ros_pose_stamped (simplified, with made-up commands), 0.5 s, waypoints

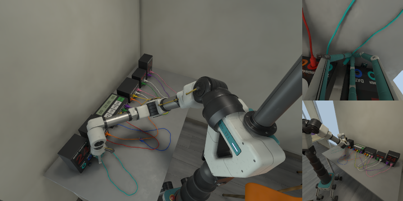R 560 -288 14, 15 -10 -98, 79 61 6, 1, tips 0 -11 200, 5 3 200, -3 1 201. Base. Camera 370 202 1029, -17 -66 -73, -98 21 4
pose: {position: {x: 0.5597, y: -0.2878, z: 0.0137}, orientation: {x: 0.441, y: 0.893, z: -0.011, w: 0.087}}
gripper: {position: 0.0009}
thumb: {thumb_x: 0.0000, thumb_y: -0.0113, thumb_z: 0.1996}
index: {index_x: 0.0053, index_y: 0.0030, index_z: 0.2004}
middle: {middle_x: -0.0030, middle_y: 0.0011, middle_z: 0.2013}
base: {forward: 0.0000, left: 0.0000, turn_left: 0.000}

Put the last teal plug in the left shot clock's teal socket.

pose: {position: {x: 0.5295, y: -0.2686, z: 0.0136}, orientation: {x: 0.440, y: 0.893, z: -0.011, w: 0.088}}
gripper: {position: 0.0000}
thumb: {thumb_x: 0.0000, thumb_y: -0.0076, thumb_z: 0.1974}
index: {index_x: 0.0012, index_y: 0.0007, index_z: 0.1965}
middle: {middle_x: 0.0014, middle_y: -0.0009, middle_z: 0.1966}
base: {forward: 0.0000, left: -0.0003, turn_left: 0.000}
